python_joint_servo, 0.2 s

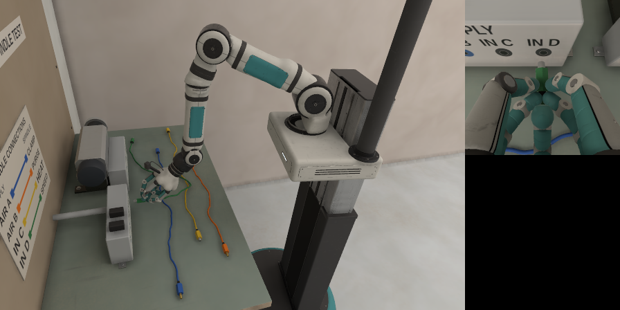R joints 9 60 116 -20 -40 146, 620 -35 70, 68 11 -73, -49 -67 -56, 17, tips 0 -20 147, 19 -6 147, 6 5 143, 12 -17 93, -7 -4 143. Torso joints 863. Base. Camera 479 903 904, -15 -82 -56, -99 14 7
arm.servo_j([0.160, 1.044, 2.024, -0.350, -0.691, 2.552])
arm.gripper.move(0.017)
arm.move_thumb(0.000, -0.020, 0.147)
arm.move_index(0.019, -0.006, 0.147)
arm.move_middle(0.006, 0.005, 0.143)
arm.move_ring(0.012, -0.017, 0.093)
arm.move_little(-0.007, -0.004, 0.143)
torso.move(0.863)
base.move(0.000, 0.000, 0.000)

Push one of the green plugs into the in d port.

arm.servo_j([0.160, 1.056, 2.008, -0.346, -0.698, 2.548])
arm.gripper.move(0.013)
arm.move_index(0.020, -0.006, 0.147)
arm.move_middle(-0.002, -0.001, 0.137)
arm.move_ring(0.012, -0.017, 0.094)
arm.move_little(0.002, 0.001, 0.137)
